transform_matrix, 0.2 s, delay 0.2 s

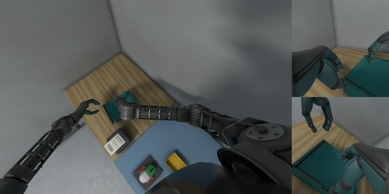R 470 -2 118, 0 0 -100, 100 10 0, 79, tips 15 0 124, 21 94 125, 4 94 125, -12 95 121. L 558 136 126, -7 -57 -82, -82 50 -28, 30, tips 15 -25 124, 21 -69 125, 4 -70 125, -13 -70 121. Base. Camera 207 -30 855, 31 -19 -93, -53 -85 0
right matrix: -0.100 0.995 0.003 0.470 0.995 0.100 -0.002 -0.002 -0.002 0.003 -1.000 0.118; gripper: 0.079; thumb: 0.015 0.000 0.124; index: 0.021 0.094 0.125; middle: 0.004 0.094 0.125; ring: -0.012 0.095 0.121
left matrix: -0.566 -0.822 -0.068 0.558 -0.657 0.499 -0.566 0.136 0.498 -0.276 -0.822 0.126; gripper: 0.030; thumb: 0.015 -0.025 0.124; index: 0.021 -0.069 0.125; middle: 0.004 -0.070 0.125; ring: -0.013 -0.070 0.121
base: 0.000 0.000 0.000

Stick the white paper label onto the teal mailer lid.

right matrix: -0.102 0.995 0.003 0.470 0.995 0.102 0.000 -0.002 -0.001 0.003 -1.000 0.117; gripper: 0.080; middle: 0.004 0.093 0.125
left matrix: -0.768 -0.639 0.038 0.475 -0.546 0.623 -0.560 0.196 0.334 -0.451 -0.828 0.135; middle: 0.004 -0.069 0.125; ring: -0.013 -0.071 0.121
